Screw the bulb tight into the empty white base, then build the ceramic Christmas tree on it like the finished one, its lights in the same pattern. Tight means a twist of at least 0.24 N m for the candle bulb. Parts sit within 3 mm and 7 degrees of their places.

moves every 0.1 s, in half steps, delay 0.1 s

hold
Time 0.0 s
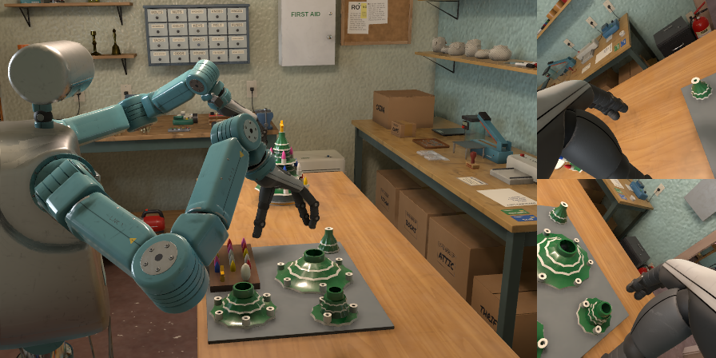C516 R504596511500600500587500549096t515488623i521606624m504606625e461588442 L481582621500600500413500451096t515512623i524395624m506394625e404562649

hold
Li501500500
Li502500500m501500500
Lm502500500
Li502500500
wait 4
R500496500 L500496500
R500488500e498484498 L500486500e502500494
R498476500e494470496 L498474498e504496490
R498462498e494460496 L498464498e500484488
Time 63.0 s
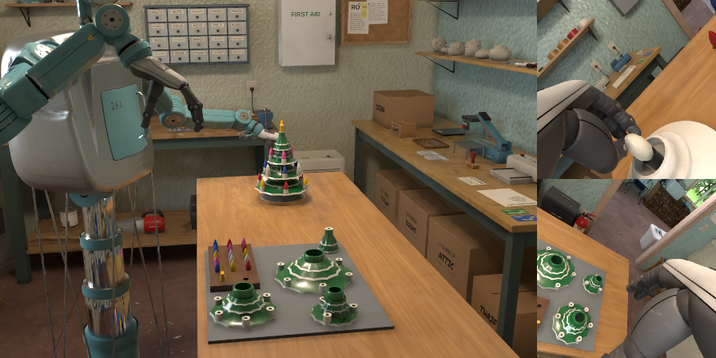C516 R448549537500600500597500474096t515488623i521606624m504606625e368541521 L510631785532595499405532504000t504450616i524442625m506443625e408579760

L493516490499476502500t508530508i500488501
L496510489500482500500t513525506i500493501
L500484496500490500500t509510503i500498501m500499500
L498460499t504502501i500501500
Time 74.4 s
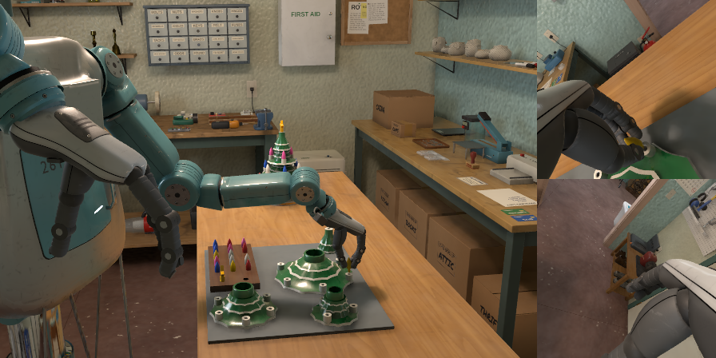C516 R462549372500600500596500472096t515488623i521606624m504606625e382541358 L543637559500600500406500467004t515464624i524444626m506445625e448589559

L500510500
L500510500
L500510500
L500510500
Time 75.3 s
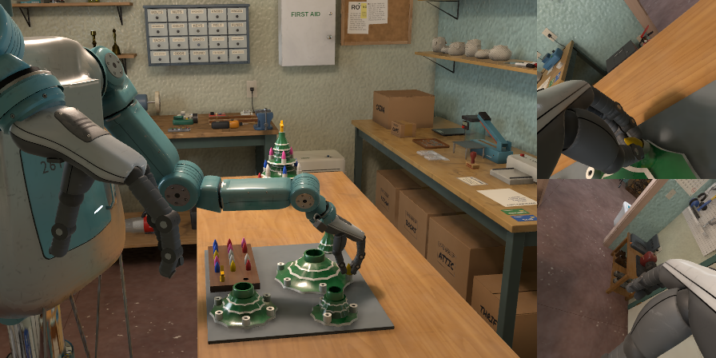C516 R462549372500600500596500472096t515488623i521606624m504606625e382541358 L543641559500600500406500467004t515464624i524444626m506445625e448589558

Lt500501500i500499500m500499500
Lt500502500i500499500m500498500
Lt500502500i500498500m500497500
Lt500503500i500497500m500497500
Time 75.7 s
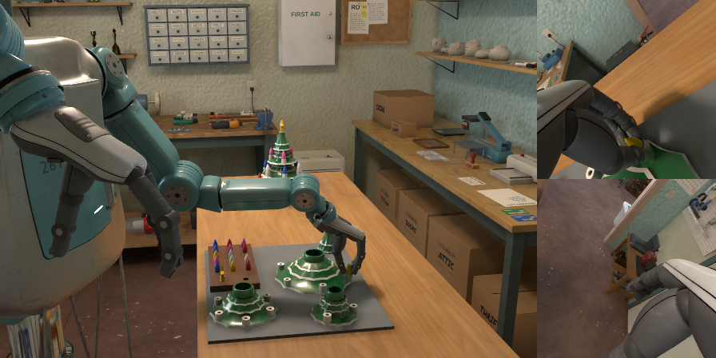C516 R462549372500600500596500472096t515488623i521606624m504606625e382541358 L543641559500600500406500467008t514466624i524442626m506443625e448589558

Lt500506500i500493499m500493500
Lt501504500
Li500496500
Li500499500
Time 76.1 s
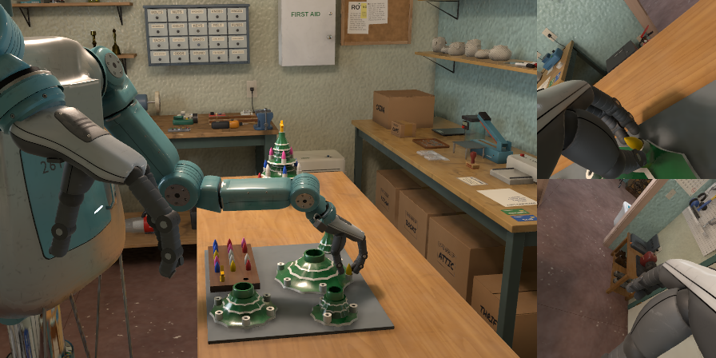C516 R462549372500600500596500472096t515488623i521606624m504606625e382541358 L543641559500600500406500467019t515471624i524436625m506437625e448589558

L500488500
L500468500
L490454502
L476450505
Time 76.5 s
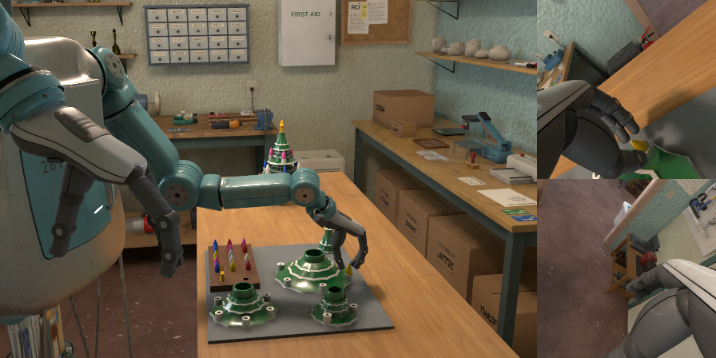C516 R462549372500600500596500472096t515488623i521606624m504606625e382541358 L543636559500600500406500467020t515471624i524436625m506436625e448589559

L449458509
L416472515
L391484522
L380494523
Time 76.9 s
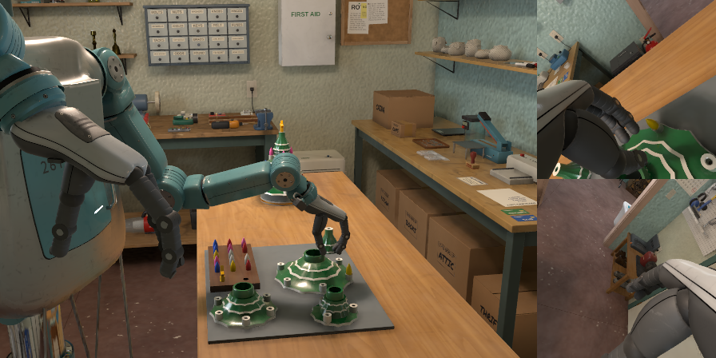C516 R462549372500600500596500472096t515488623i521606624m504606625e382541358 L530629561501600500406500467020t515471624i524436625m506436625e438593563

L375502524
L373510523e376508533
L375516524
L378520523
